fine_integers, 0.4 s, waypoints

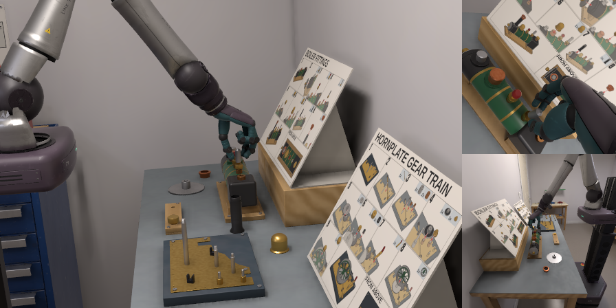R 536 149 144, 1 -1 -100, 93 37 0, 21, tips 16 29 124, 23 65 125, 6 65 125, -10 40 66, -21 39 59. Base. Camera 416 -1392 584, 6 96 -27, 99 -8 -6
53567,14939,14445,17501,25952,-54,2127,1552,2886,12430,2343,6480,12535,615,6546,12519,-987,4006,6587,-2112,3911,5933,0,0,0

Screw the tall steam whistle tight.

53585,14903,14433,5177,30967,72,2111,1550,2896,12430,2341,6473,12536,612,6622,12531,-997,4027,6540,-2083,3902,5938,0,-1,-2
